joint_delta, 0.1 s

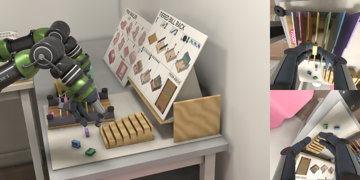R joints 21 -3 120 -5 -75 -150, 492 -356 168, 19 18 -96, -69 72 0, 21, tips 0 -19 145, 12 18 146, -12 18 146. L joints -27 8 99 -10 -74 -160, 507 19 99, -12 -1 -99, 99 -12 -11, 8, tips 0 13 144, 12 -12 146, -12 -12 147. Torso joints 694. Base. Camera 352 -1324 691, 25 88 -41, 95 -29 -5

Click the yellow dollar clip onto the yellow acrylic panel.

Rt500501500i500500500m500500500 L500500500500500500504t500503500i500497500m500497500 B500500500
